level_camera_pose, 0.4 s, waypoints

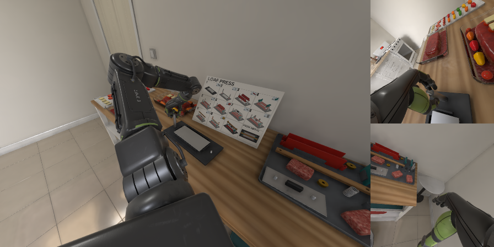R 339 134 -273, 0 100 0, 94 0 33, 96, tips 15 -12 123, 21 106 124, 4 106 125, -13 107 122, -28 104 102. L -64 401 603, -1 100 1, 97 1 -24, 18, tips 15 -30 124, 24 -64 125, 7 -62 125, -10 -40 66, -21 -39 60. Base. Head 71 37. Camera 499, 0 61 80, 100 0 0
R585533182500600500594500533096t500500500i500500500m500500500r500500500l500500500 L484600401499600501597501476018t500500500i500500500m500500500r500500500l500500500 B500500500 E500500

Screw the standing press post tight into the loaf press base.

L484601401499600501596501473012i500506500m500507500
